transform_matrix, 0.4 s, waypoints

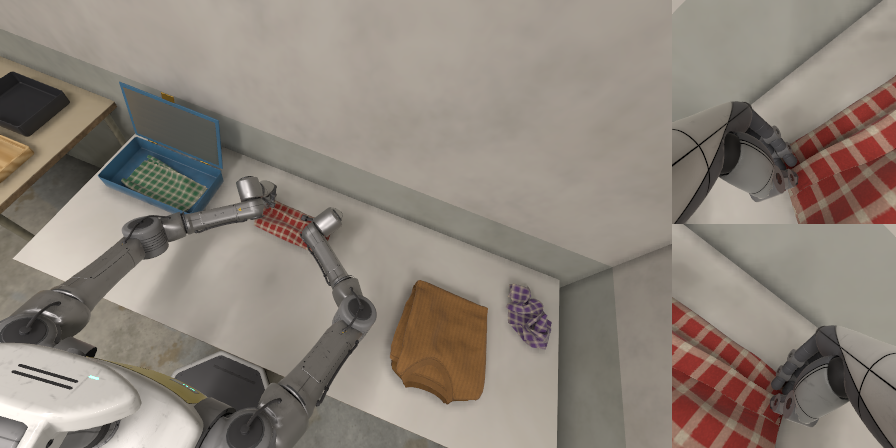R 801 -166 831, -11 0 -99, 99 -1 -11, 6, tips 17 40 134, 25 62 136, 7 63 135, -11 63 131. L 806 94 831, -10 1 -99, -99 1 10, 5, tips 17 -41 134, 25 -61 136, 7 -61 135, -11 -62 131. Base. Camera 200 -265 1982, 48 5 -87, 35 -93 14
right matrix: 0.011 0.994 -0.107 0.801 1.000 -0.010 0.003 -0.166 0.001 -0.107 -0.994 0.831; gripper: 0.006; thumb: 0.017 0.040 0.134; index: 0.025 0.062 0.136; middle: 0.007 0.063 0.135; ring: -0.011 0.063 0.131
left matrix: -0.014 -0.995 -0.103 0.806 -1.000 0.013 0.007 0.094 -0.006 0.103 -0.995 0.831; gripper: 0.005; thumb: 0.017 -0.041 0.134; index: 0.025 -0.061 0.136; middle: 0.007 -0.061 0.135; ring: -0.011 -0.062 0.131
base: 0.000 0.000 0.000

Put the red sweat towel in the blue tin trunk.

right matrix: 0.010 0.995 -0.099 0.808 1.000 -0.010 0.002 -0.166 0.001 -0.099 -0.995 0.832; gripper: 0.014; thumb: 0.016 0.035 0.134; index: 0.025 0.066 0.136; middle: 0.006 0.066 0.135; ring: -0.011 0.067 0.131
left matrix: -0.013 -0.995 -0.095 0.811 -1.000 0.013 0.006 0.094 -0.005 0.095 -0.995 0.832; gripper: 0.013; thumb: 0.016 -0.035 0.134; index: 0.025 -0.066 0.135; middle: 0.007 -0.066 0.135; ring: -0.011 -0.067 0.131
